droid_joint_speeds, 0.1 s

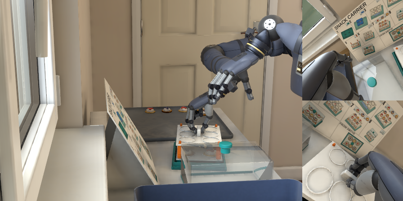R joints 80 3 -89 90 42 -95 96, 546 78 880, 3 0 -100, 98 -20 3, 6, tips 16 37 123, 23 59 125, 6 58 124, -10 43 56, -22 42 51. L joints 94 69 -72 111 74 -82 42, 534 320 1052, 0 0 -100, -100 0 0, 96, tips 15 12 123, 21 -106 124, 4 -106 125, -13 -107 122, -28 -104 102. Torso joints 626. Base. Camera 1061 1617 1411, -21 -94 -26, -98 22 0

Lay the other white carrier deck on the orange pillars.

[0.00, 0.00, 0.00, 0.00, 0.00, 0.00, 0.00, 0.92, 0.009, -0.012, 0.001, 0.000, 0.022, 0.000, 0.001, 0.022, 0.000, 0.000, 0.000, 0.000, 0.000, 0.000, 0.000, 0.00, 0.00, 0.00, 0.00, 0.00, 0.00, 0.00, 0.00, 0.000, 0.000, 0.000, 0.000, 0.000, 0.000, 0.000, 0.000, 0.000, 0.000, 0.000, 0.000, 0.000, 0.000, 0.000, 0.000, 0.000, 0.000, 0.00]
